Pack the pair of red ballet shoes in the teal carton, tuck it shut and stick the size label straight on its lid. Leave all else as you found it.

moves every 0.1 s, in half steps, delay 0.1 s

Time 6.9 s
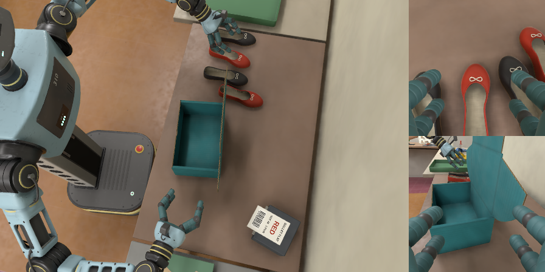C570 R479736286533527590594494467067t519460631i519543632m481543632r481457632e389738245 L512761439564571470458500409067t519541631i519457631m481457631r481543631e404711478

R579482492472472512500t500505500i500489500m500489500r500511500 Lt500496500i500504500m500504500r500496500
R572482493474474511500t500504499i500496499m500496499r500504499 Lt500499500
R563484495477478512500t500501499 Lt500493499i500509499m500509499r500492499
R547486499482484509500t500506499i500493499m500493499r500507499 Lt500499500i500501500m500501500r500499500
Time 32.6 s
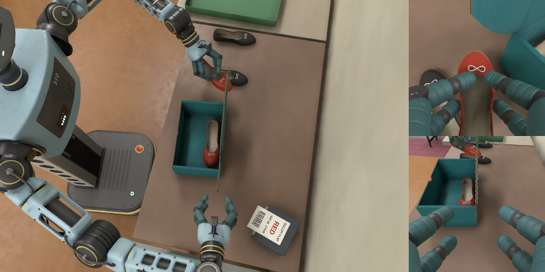C570 R498733284508550586600500491046t519469631i519531631m481531631r481469631e421717258 L494755403549569447429497429008t519515627i519491626m481475630r481525630e405713478

L445440443502546504500
L454446427502546504500
L461456412500546504500
L469466402499546503500e568528453
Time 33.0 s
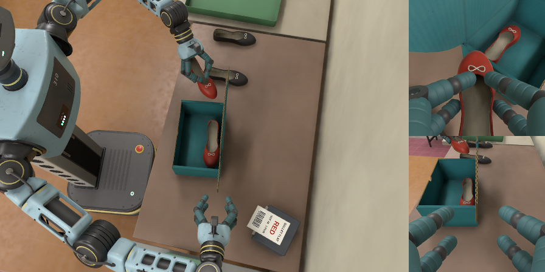C570 R498733284508550586600500491046t519469631i519531631m481531631r481469631e421717258 L485746391532571437413496452008t519515627i519491626m481475630r481525630e409714475

L476478394499546503500e576528442
L484490387500546500500
L488502383500546500500
L492512381498544501500
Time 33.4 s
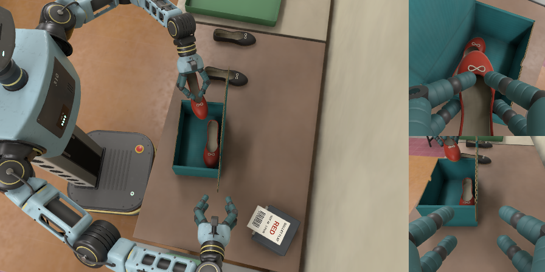C570 R498733284508550586600500491046t519469631i519531631m481531631r481469631e421717258 L482744371511571431402495479008t519515627i519491626m481475630r481525630e424720464

L495518386498542501500
L498522398497538499500
L499522418499530498500
L500518442499520498500
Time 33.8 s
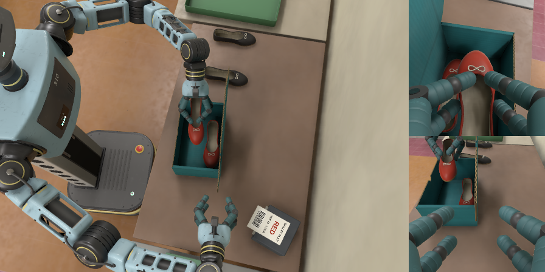C570 R498733284508550586600500491046t519469631i519531631m481531631r481469631e420718257 L482748352494570429400494503008t519515627i519491626m481475630r481525630e435724447

L498510465499512498500
hold
hold
hold
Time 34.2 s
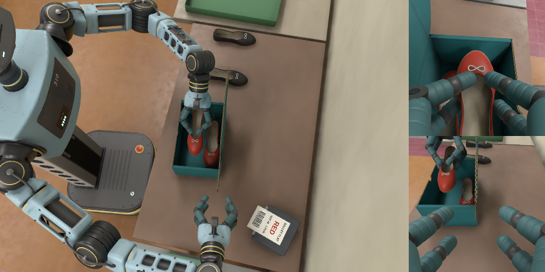C570 R498733284508550586600500491046t519469631i519531631m481531631r481469631e420718257 L482750347490570430401495509008t519515627i519491626m481475630r481525630e437725442

hold
hold
hold
L499498503
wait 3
L496510502
L496522500
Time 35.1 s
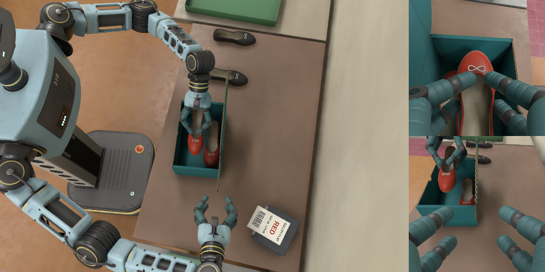C570 R498733284508550586600500491046t519469631i519531631m481531631r481469631e420717257 L482750347490570430400495509008t519515627i519491626m481475630r481525630e437725442

L492544497
L491560496
L490574494e492524493
L492580493e491524491
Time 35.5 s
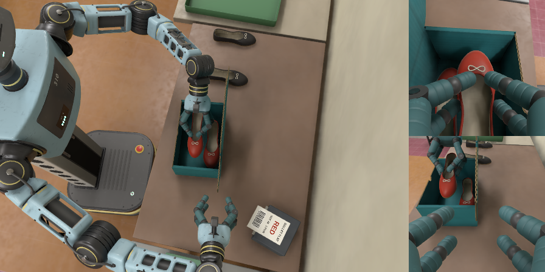C570 R498733284508550586600500491046t519469631i519531631m481531631r481469631e420718257 L481758346490570430401495509008t519515627i519491626m481475630r481525630e435729442

L491576496
L492564497
L493552499
L496540500
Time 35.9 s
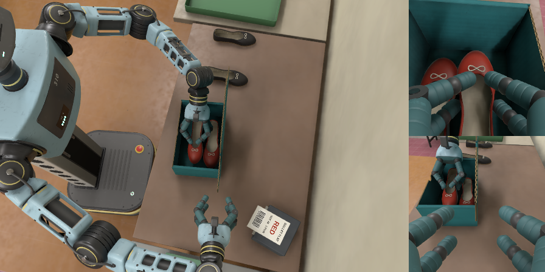C570 R498733284508550586600500491046t519469631i519531631m481531631r481469631e420717257 L480772345490570429401495509008t519515627i519491626m481475630r481525630e433733441

L496528502
L498516501
L498508501
hold
